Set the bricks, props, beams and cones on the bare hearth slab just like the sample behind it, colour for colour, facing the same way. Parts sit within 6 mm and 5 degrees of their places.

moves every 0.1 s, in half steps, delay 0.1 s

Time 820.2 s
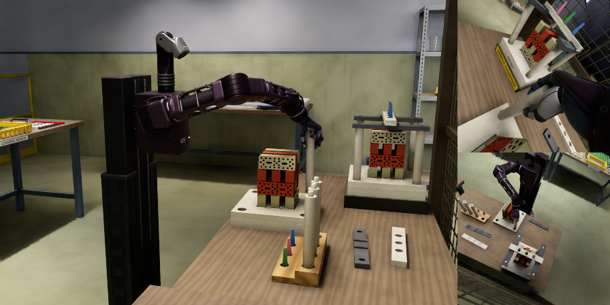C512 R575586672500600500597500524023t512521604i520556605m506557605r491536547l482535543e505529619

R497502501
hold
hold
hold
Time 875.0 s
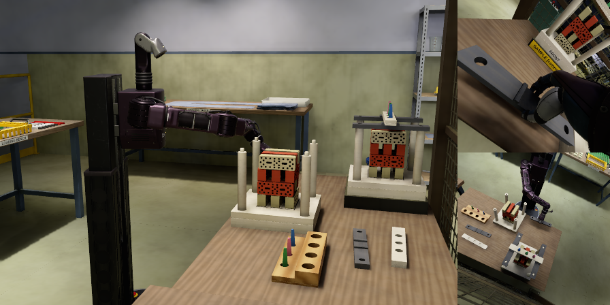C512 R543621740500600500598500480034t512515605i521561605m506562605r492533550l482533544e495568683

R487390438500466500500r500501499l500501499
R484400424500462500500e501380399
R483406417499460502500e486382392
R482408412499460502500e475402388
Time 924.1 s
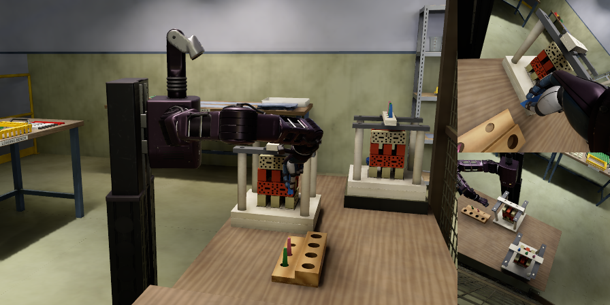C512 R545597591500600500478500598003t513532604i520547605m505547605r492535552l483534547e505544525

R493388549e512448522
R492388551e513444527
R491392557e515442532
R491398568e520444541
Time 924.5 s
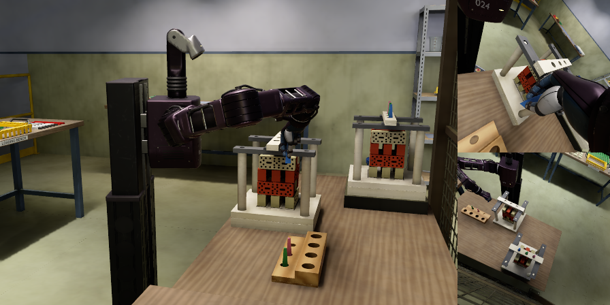C512 R544575600501600500477500597003t513532604i520547605m505547605r492535552l483534547e507534529

R490416582e527446550
R487442599500498500500e534454560
R485474609e541464567
R485508613e544474570
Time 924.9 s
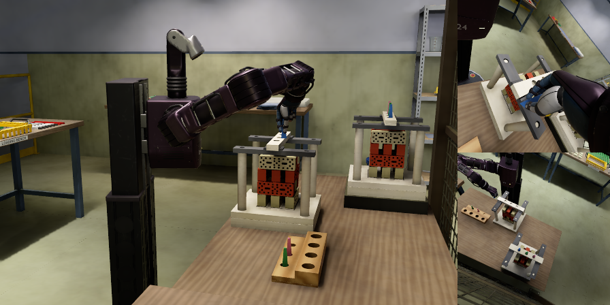C512 R542560616500600500477501597003t513532604i520547605m505547605r492535552l483534547e512523539

R486524600e539484562
R489526578e529492549
R491518553e520498534
R494514536e513500525
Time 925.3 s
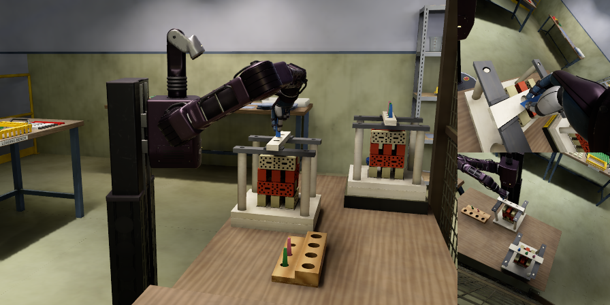C512 R540564634500600499476501597003t513532604i520547605m505547605r492535552l483534547e520519552

R494508524502498501500e508498516
Re505500509
hold
R499500502
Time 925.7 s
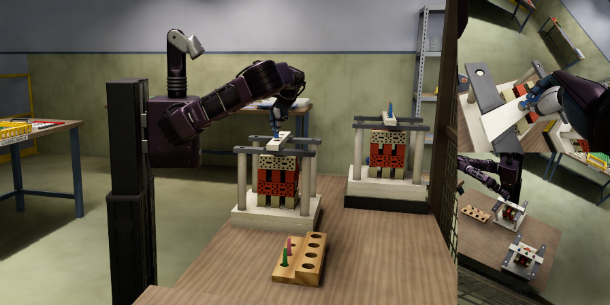C512 R539565638500600500476500597003t513532604i520547605m505547605r492535552l483534547e522519555

hold
hold
R498506504498498499500t501503499m500498499
R498512504498496499500
R497516501
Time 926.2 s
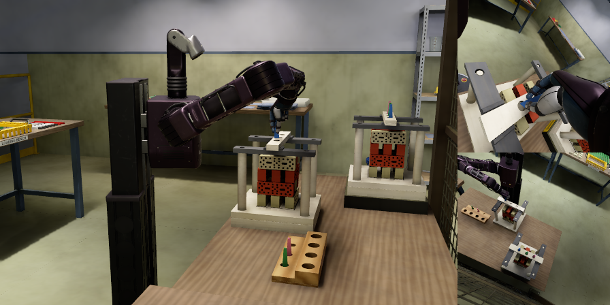C512 R539565638500600500475500597003t513532604i520547605m505547605r492535552l483534547e522519556

R497516501
R497520501
R498522504
hold
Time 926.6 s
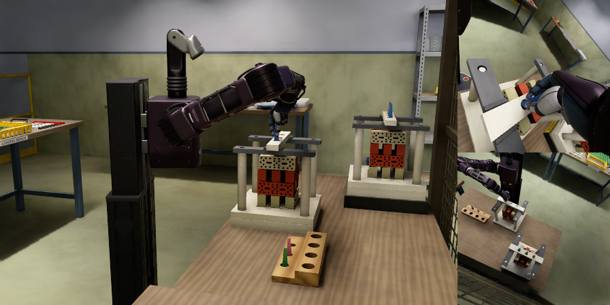C512 R539569638500600500474500596002t513532604i520547605m505547605r492535552l483534547e523521555

R499506502
hold
hold
Rt500501500m500499500
Rt500499500i500499500m500499500
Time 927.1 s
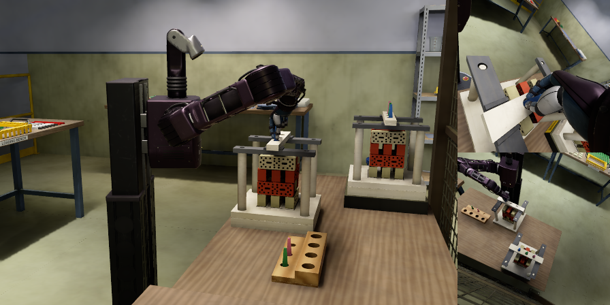C512 R539571638500600500474500597002t513533604i520547605m505547604r492535552l483534547e523522555

Rt500498500i500502500m500502500
Rt500496500i500505500m500505500
Rt500492500i500508500m500509500r500500501l500500501
R498500504i500508500m500509500r500500502
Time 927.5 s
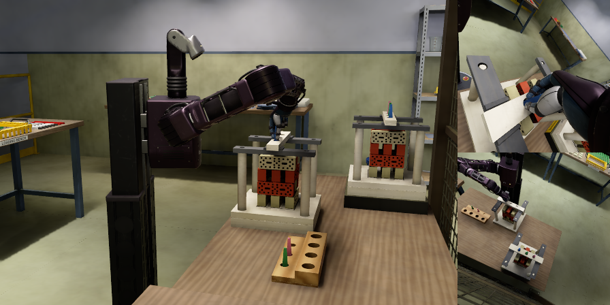C512 R539571638500600500474500597006t513530604i520549605m505548604r492535552l483534547e523522555

Ri500504500m500504500l500500501
Rm500501501l500500501
R498488504r500500501l500500501
R499468502
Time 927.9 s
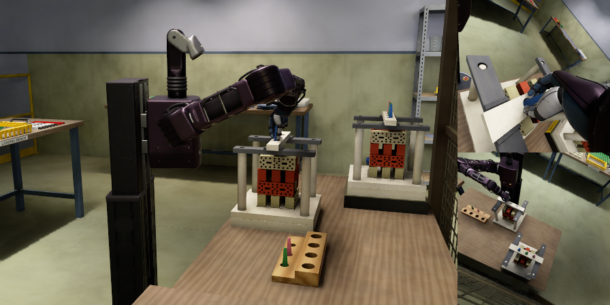C512 R539571638500600500474500597020t513524604i520556605m505556605r492535554l482534548e523522555

R499446502l500500501
R497432503r500499501e485470505
R497430497e482468501
R498432484l500499501
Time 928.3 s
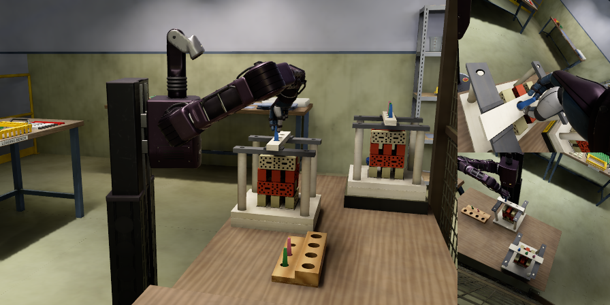C512 R539562638500600500474500597020t513523604i520556605m505556605r492534555l482534549e522519556

R500460459
R500504428
R500538407e467536423
R502554397500502500500e462544419
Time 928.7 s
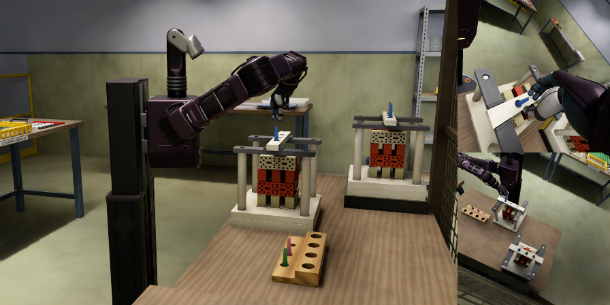C512 R540555630500600500474500597020t513523604i520556605m505556605r492534555l482533550e518517550

R502556397e459548422
R499558398e456552428
R498558400e454552433
R499558398e451550441
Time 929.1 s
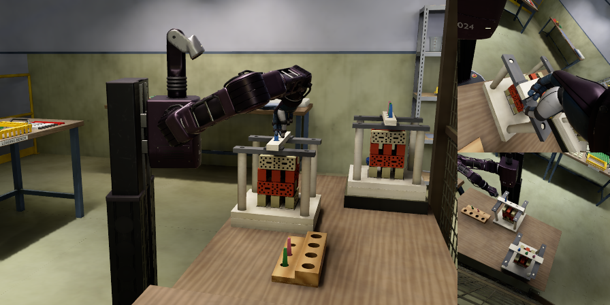C512 R540565610500600500475500597020t513523604i520556605m505556605r492534555l482533550e510527535

R501558399
R501556399
R501556399
R501556399
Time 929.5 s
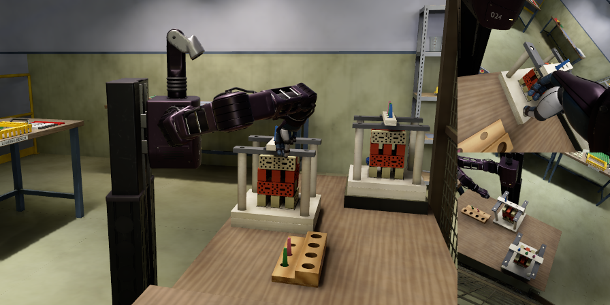C512 R540577590500600500475500597020t513523604i520556605m505556605r492534555l482533550e500537524

R500560400498502499500e450536468
R500562402e454532474
R496570410e463532480
R495580418e469534485
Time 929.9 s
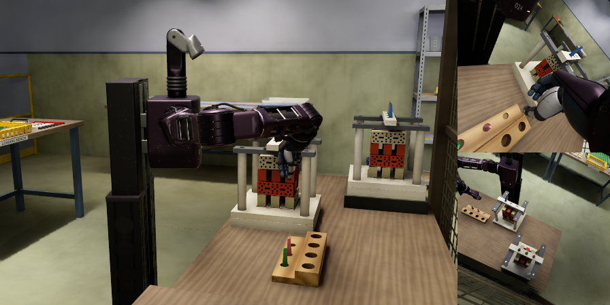C512 R541589570501600501476500597020t513523604i520556605m505556605r492534555l482533550e491545517

R491590429e474528489
R489598437
R487600447
R488600452
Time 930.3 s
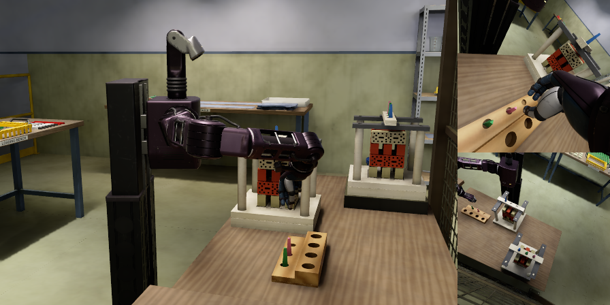C512 R539606555500600500476500597020t513523604i520556605m505556605r492534555l482533550e486551515

R488588460
R491566470
R494540482
R497518492
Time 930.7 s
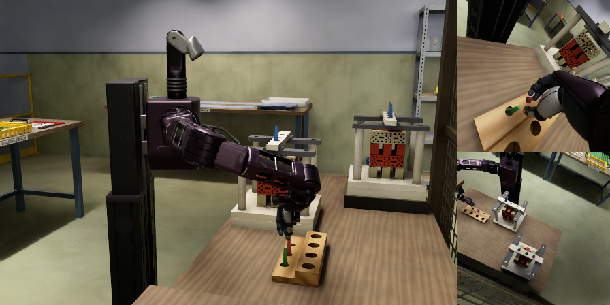C512 R537623546500600500476500597020t513523604i520556605m505556605r492534555l482533550e485556515

hold
hold
hold
hold
R499518502t500497500i500503500m500503500
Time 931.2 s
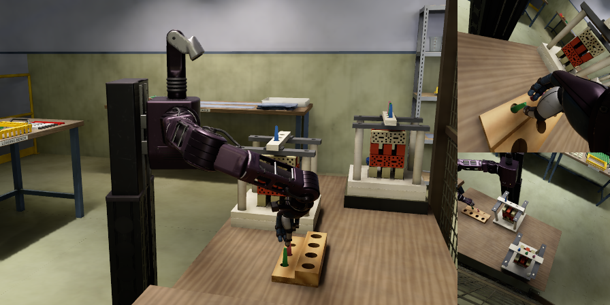C512 R537625545501600500476500597020t513523604i520556605m505556605r492534555l482533550e485556515

R500538500
R500556500
R502558501
R499550502e520510508
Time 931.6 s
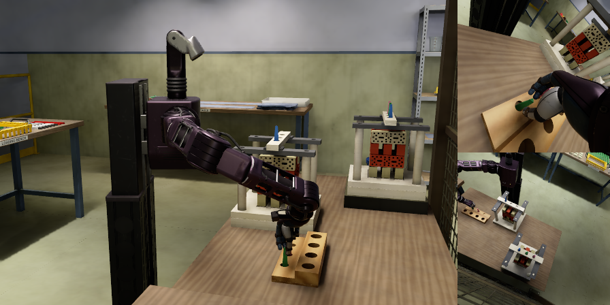C512 R537633545500600500476500597026t513521604i520559605m505558605r492534555l482533550e487558515

R499534502
R499518502
R499508502500500500500
hold
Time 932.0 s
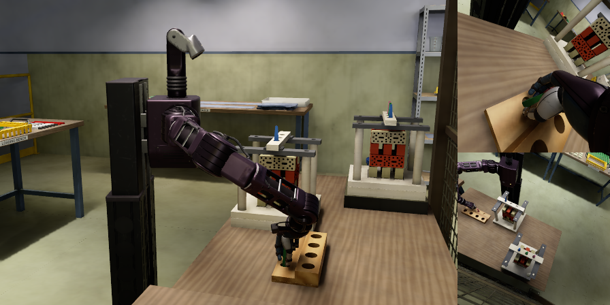C512 R537639545500600500476500597026t513521604i520559605m505559605r492534555l482533550e491560517

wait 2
Rt500504500i500496500m500495500
hold
Rt500504500i500496500m500495500
Rt500504500i500496500m500495500
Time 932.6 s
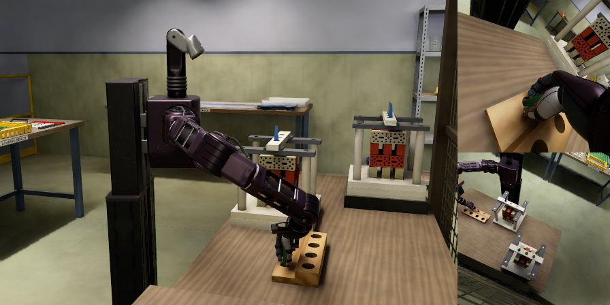C512 R537639545500600500476500597020t513523604i520556605m505555605r492534555l482533550e491560517

Ri500496500m500495500
Rt500503500i500496500m500495499
Rt500503500i500496500m500497499
Rt500503500i500496500m500498500
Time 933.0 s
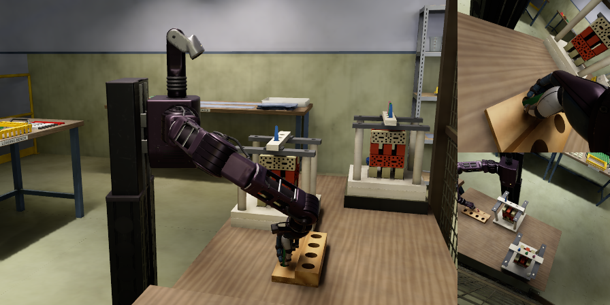C512 R537639545500600500476500597011t513527604i520551605m505549605r492534555l482533550e491560517

Rt499500500i499500500m501500500
Rt500503500i499499500m500498500r500500499l501500499
Rt500502500i500499500m500500501r499500500
Rt500503499m500499499r500500499
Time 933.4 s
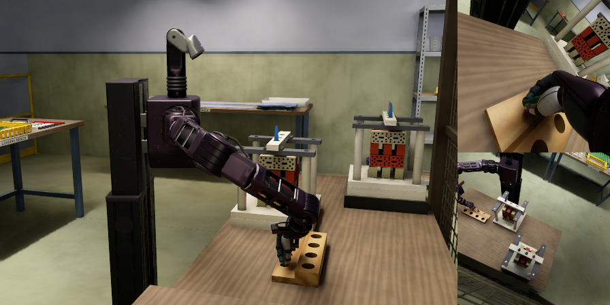C512 R537639545500600500476500597007t513529604i519549605m506547605r492534555l482533550e491560517

Ri500498499m500498499r500501498l500501499
Rt500503499i500498499r500500498l500500498
R499488502r500500498l500500498
R499470502i500499500r500500498
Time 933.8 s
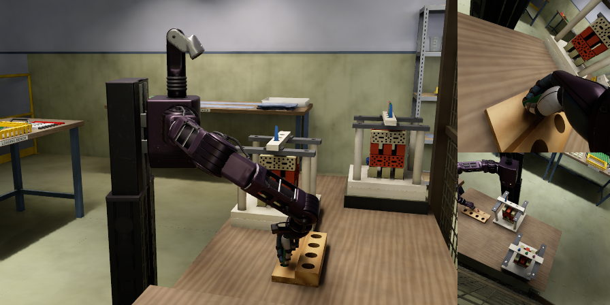C512 R537639545500600500476500597004t513531604i520548605m505546605r492534554l482533549e491560517

R500448506l500501499
R501432513
R505422530i499498500
R510418554
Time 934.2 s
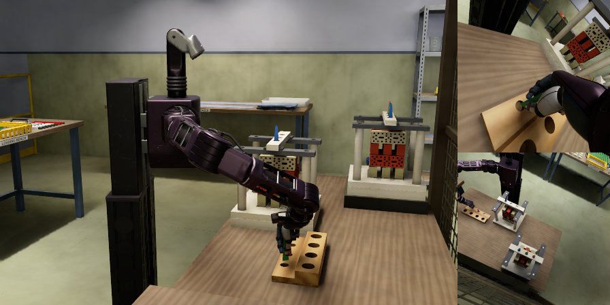C512 R537631546501600500476500597003t513531604i520548605m505546605r492534552l482534547e488557516

R515418573
R518418586e524472510
R520420588e531470513
R519422590e538464518
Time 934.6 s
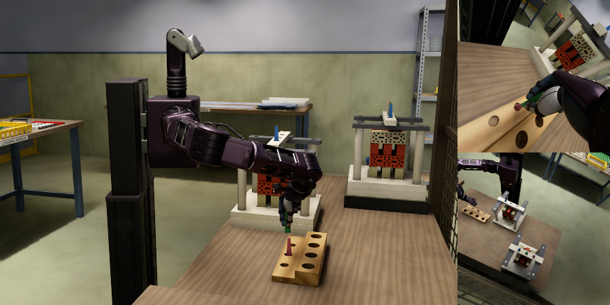C512 R540615558500600500476500597003t513531604i520547605m505546605r492534552l482534547e489553516

R519422590e541466521
R519420590
R518420592
R518420592
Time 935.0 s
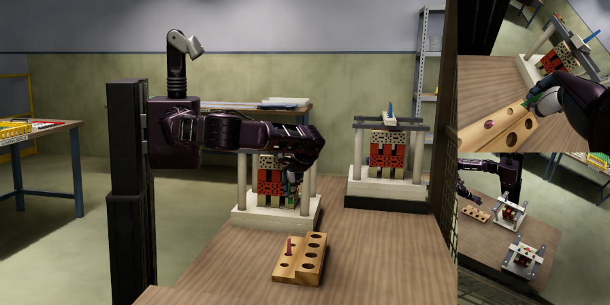C512 R544600575500600500476501597003t513531604i520547605m505546605r492534552l482534547e496546520

R517422589
R519420590e549452544
R519422590e548450550
R519420590e545450553
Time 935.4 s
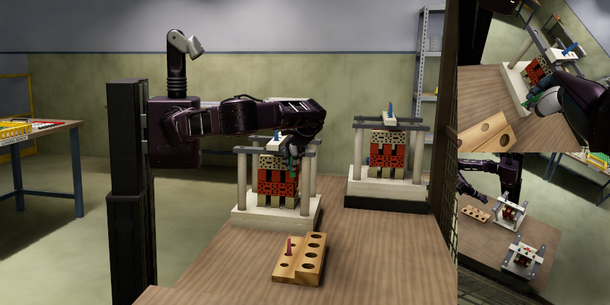C512 R547585592500600500476500597003t513531604i520547605m505546605r492534552l482534547e506538527

R516422591e543452559
R515424593e542452565
R512430596e539454568
R508436601e536458574
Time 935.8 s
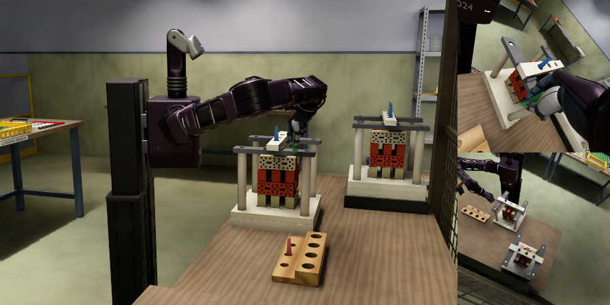C512 R551569610500600500476500597003t513531604i520547605m505546605r492534552l482534547e515528539

R498452608e532462574
R487472614e529468575
R476496616e526476572
R465518609e524486566
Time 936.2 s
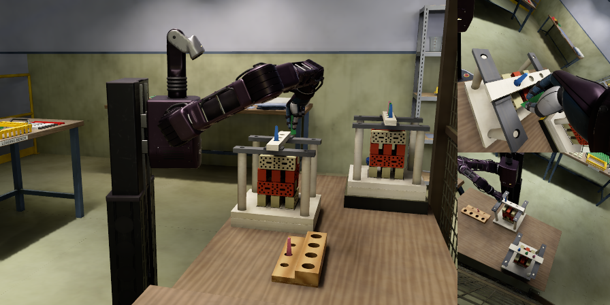C512 R551560630500600500476500597003t513531604i520547605m505546605r492534552l482534547e522520554

R464528591e518492555
R472526568
R481518546
R486512533
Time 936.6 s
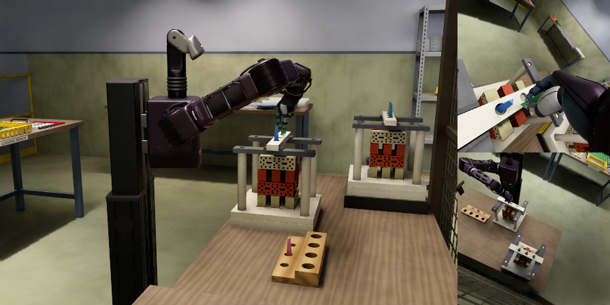C512 R545564648500600499476501597003t513531604i520547605m505546605r492534552l482534547e526518566

R488508523
R493504512500502500500
hold
hold
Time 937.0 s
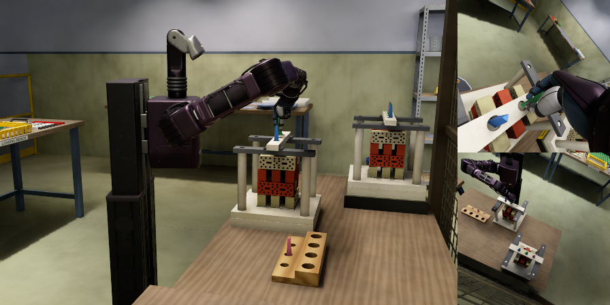C512 R543565652500600500476500597003t513531604i520547605m505546605r492534552l482534547e527518570

hold
hold
R497502503500494500500
R497504503500488500500
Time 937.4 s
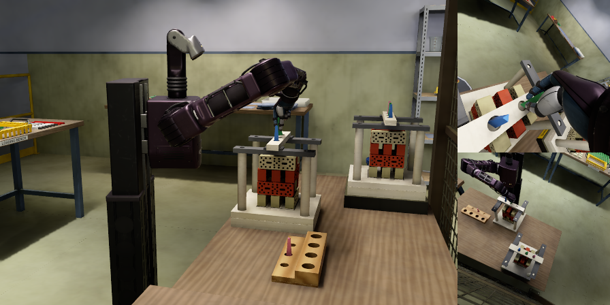C512 R543565652500600500476500597003t513531604i520547605m505546605r492534552l482534547e527518569

R497506503500488500500
R497510503500492500500
R497512503
R497516501
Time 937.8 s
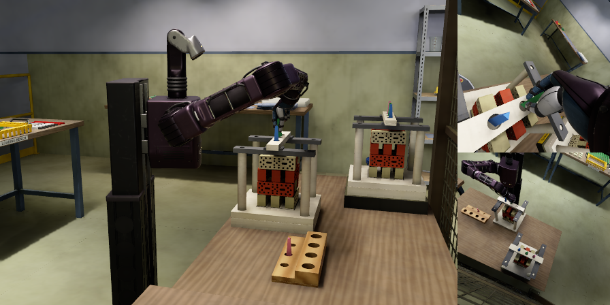C512 R543567652500600500470500595003t513531604i520547605m505546605r492534552l482534547e528520570

R497518501
R497520501
R499514502
Re499496502
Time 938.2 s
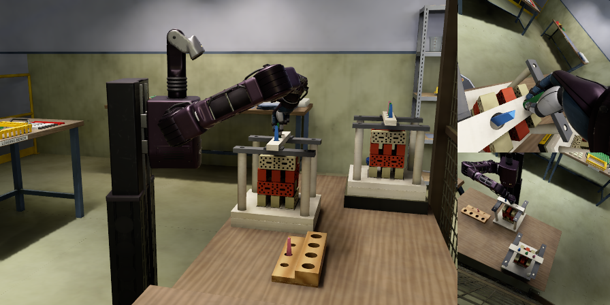C512 R543571652500600500470500595003t513531604i520547605m505546605r492534552l482534547e529522570

hold
hold
hold
hold
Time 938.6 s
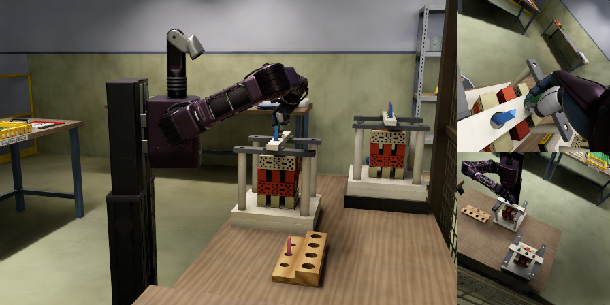C512 R543571652500600500470500595003t513531604i520547605m505546605r492534552l482534547e529521570

Rt500501500i500499500
Rt500499500i500499500m500499500
R497502503t500498500i500502500m500502500
Rt500496500i500505500m500505500
Rt500493500i500509500m500510500r500500501l500500501
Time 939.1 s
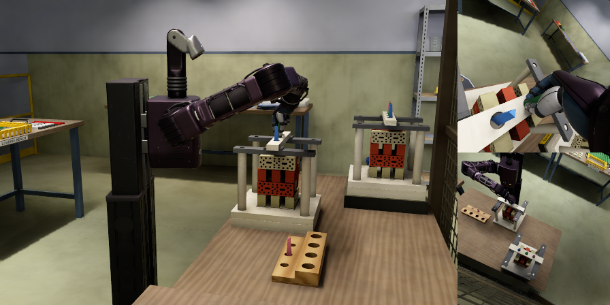C512 R543571652500600500470500595004t513530604i520547606m505546605r492534552l482534547e529521570

Rm500509501r500500502
Ri500504500m500505501l500499502
Rr500500502l501499502
R499486502r500500502
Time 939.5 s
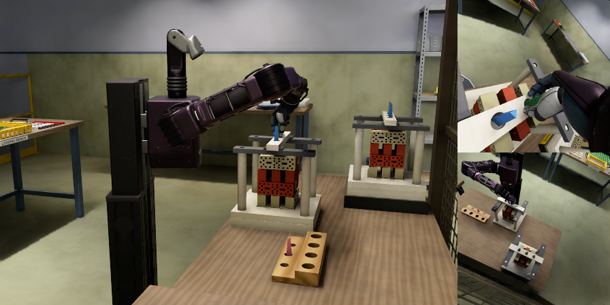C512 R543571652500600500470500595020t512524604i520556605m505556605r492534553l482533548e529521570

R499466502
R499444502l500500501
R499432502
R498426495e492486499
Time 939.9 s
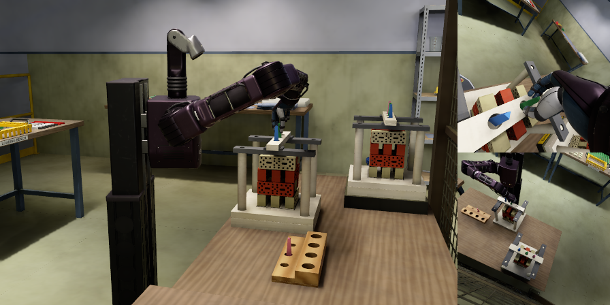C512 R543566652500600500470500595020t513523604i520556605m505556605r492534555l482533550e528519570

R498426484
R497440455
R496466420500502500500
R496496394e469512409
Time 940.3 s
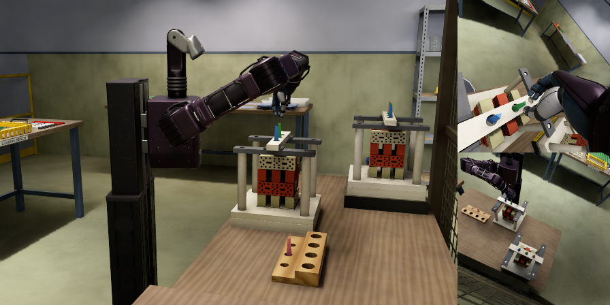C512 R543552649500600500470500595020t513523604i520556605m505556605r492534555l482533550e526517568

R498524386500502500500e465524403
R498544391500502500500e465536407
R497560397e465546412
R497568403497502501500
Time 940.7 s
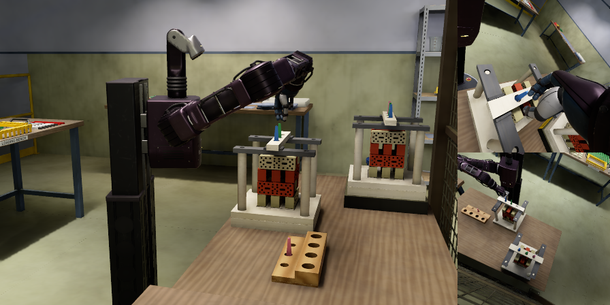C512 R543555627500600501471499596020t513523604i520556605m505556605r492534555l482533550e519521550

R496576405497502501500e459546427
R497578408e456546434
R496578410498502499500e454550438
R498578412e456550445
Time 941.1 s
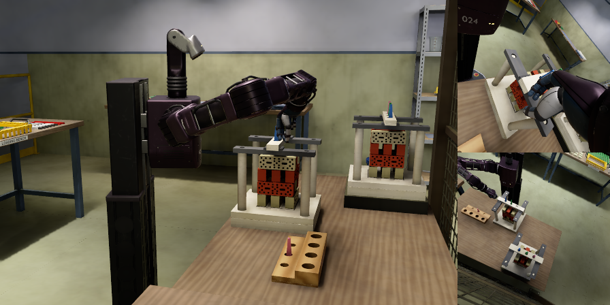C512 R543569608500600500473500596020t513523604i520556605m505556605r492534555l482533550e512530535

R498580412e455548451
R498580410500502500500e450548453
R496580410
R496580410
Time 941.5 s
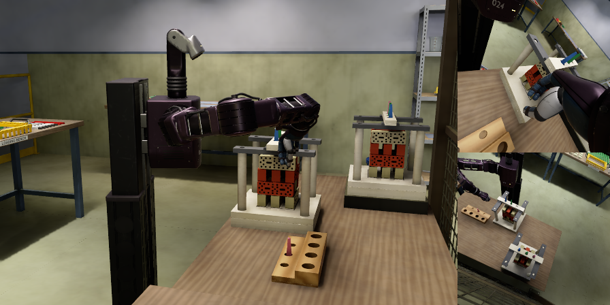C512 R543585591500600501474499596020t513523604i520556605m505556605r492534555l482533550e503540525

R496580412497502501500
R498580412
R498584417
R499590430e480528490
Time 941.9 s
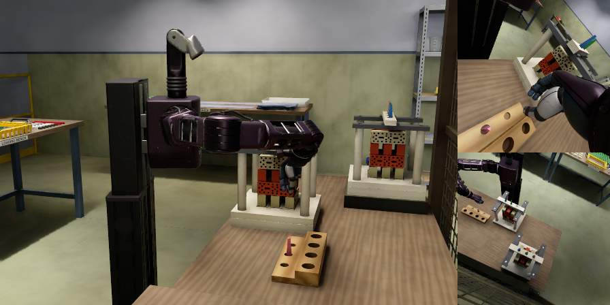C512 R542601573500600500475499597020t513523604i520556605m505556605r492534555l482533550e494549519

R498598452498502499500
R499592476
R499576491
R500546500
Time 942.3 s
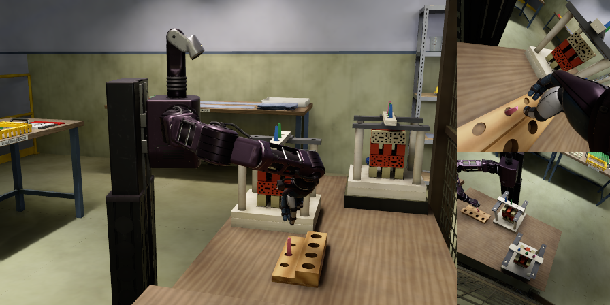C512 R542619562499600500476500597020t513523604i520556605m505556605r492534555l482533550e493555517

R499522502
hold
hold
hold
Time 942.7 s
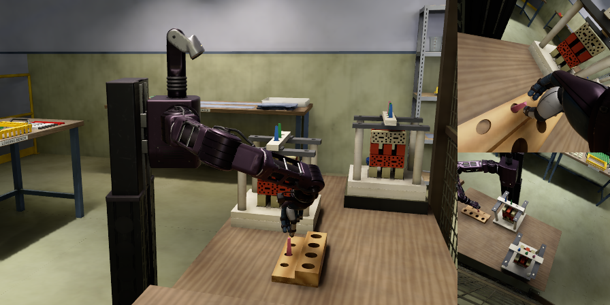C512 R542625562500600500476500597020t513523604i520556605m505556605r492534555l482533550e494557518

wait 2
R499516502t500497501i500503500m500503500
R499536502
R499554502500498500500t500498500
R499558502
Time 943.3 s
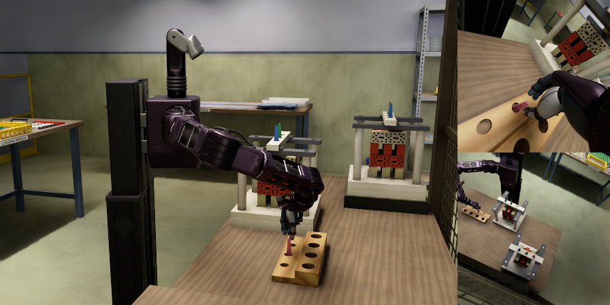C512 R542628562500600500476500597025t512521605i520558605m505558605r492534555l482533550e494558518

R500550504
R499536502
R499518502
hold
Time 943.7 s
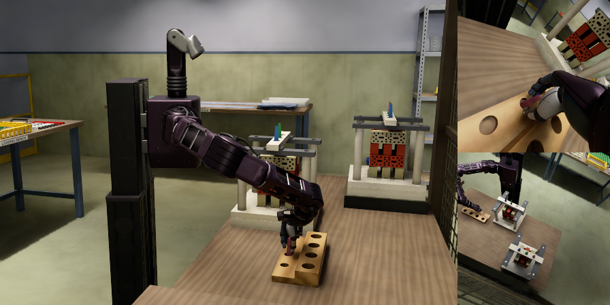C512 R542638562500600500475500597026t512520604i520559606m505559605r492534555l482533550e497562520

hold
hold
Rt500505500i500494500m500495500
hold
Rt500505500i500494500m500494500
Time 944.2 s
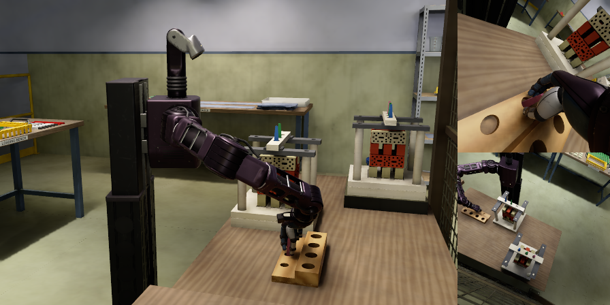C512 R542639562500600500475500597021t513523604i520556606m505556606r492534555l482533550e497562520

Rt500504500i500494500m500494500
Rt500503500i500494500m500494500
Rt500504500
R499500502t500504500
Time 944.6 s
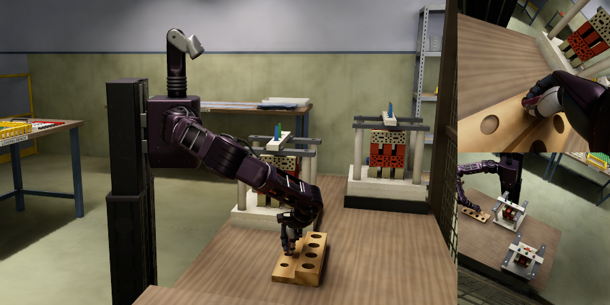C512 R542639562500600500475500597009t513527604i520548606m505549606r492534555l482533550e497562520

Rt500502499i500498499m500498499
Rt500503499m500498499r500500498l500500498
Ri500496499m500497499
R499488502r500500498
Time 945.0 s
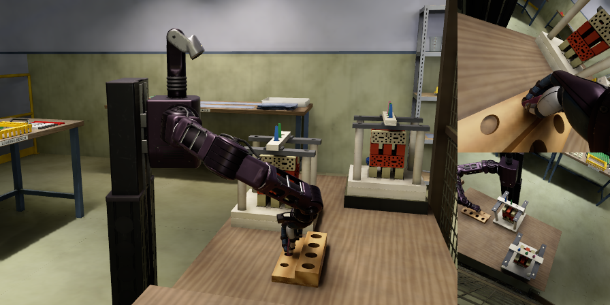C512 R542639562500600500475500597004t513530604i520547605m505547605r492534554l482533549e497562520

R499470502r500501498l500501498
R500448504
R502430510e490468492
R510416524
